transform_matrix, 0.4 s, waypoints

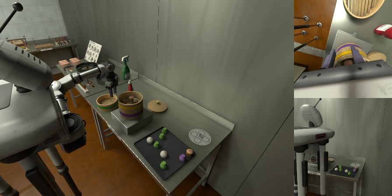R 599 365 252, 1 0 -100, 77 64 1, 48. Base. Camera 267 -607 872, 46 69 -56, 83 -56 -1
matrix: -0.635 0.772 0.007 0.599 0.772 0.635 0.002 0.365 -0.003 0.007 -1.000 0.252; gripper: 0.048
base: 0.000 0.000 0.000

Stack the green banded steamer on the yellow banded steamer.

matrix: -0.885 0.466 0.005 0.515 0.466 0.885 -0.003 0.408 -0.006 0.000 -1.000 0.184
